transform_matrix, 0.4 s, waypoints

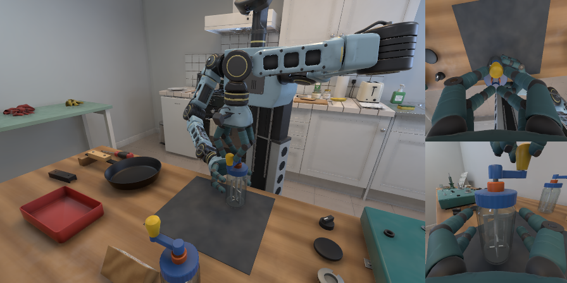R 403 234 75, 26 97 0, 97 -26 0, 75, tips 19 -45 131, 19 45 131, -19 45 131, -19 -45 131. L 432 247 183, 0 0 -100, 25 -97 0, 21, tips 18 19 131, 19 -19 131, -19 -8 128, -19 9 128. Base. Camera 787 578 410, -60 -71 -37, -76 64 1
right matrix: 0.002 0.966 0.260 0.403 0.000 -0.260 0.966 0.234 1.000 -0.002 0.000 0.075; gripper: 0.075; thumb: 0.019 -0.045 0.131; index: 0.019 0.045 0.131; middle: -0.019 0.045 0.131; ring: -0.019 -0.045 0.131
left matrix: 0.968 0.250 0.001 0.432 0.250 -0.968 -0.002 0.247 0.000 0.002 -1.000 0.183; gripper: 0.021; thumb: 0.018 0.019 0.131; index: 0.019 -0.019 0.131; middle: -0.019 -0.008 0.128; ring: -0.019 0.009 0.128
base: 0.000 0.000 0.000

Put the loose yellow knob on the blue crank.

right thumb: 0.019 -0.046 0.131; index: 0.019 0.046 0.131
left matrix: 0.968 0.250 0.001 0.432 0.250 -0.968 -0.002 0.247 0.001 0.002 -1.000 0.201; gripper: 0.032; thumb: 0.018 0.024 0.131; index: 0.019 -0.024 0.131; middle: -0.019 -0.022 0.130; ring: -0.019 0.022 0.130
